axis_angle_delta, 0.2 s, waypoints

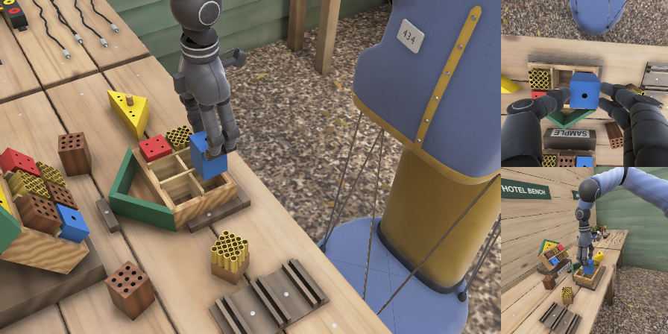R 582 -121 173, 0 1 -100, 3 100 1, 46, tips 0 -35 176, 15 34 178, -15 34 178. Camera 899 483 797, -39 -57 -72, -83 56 1

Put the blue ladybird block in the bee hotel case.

position: 0.1 -0.1 -0.2; rotation: 0.90 -0.44 -0.02 0.5; gripper: 3.2; thumb: 0.0 1.4 -0.3; index: 0.0 -1.1 -0.2; middle: 0.0 -1.1 -0.2
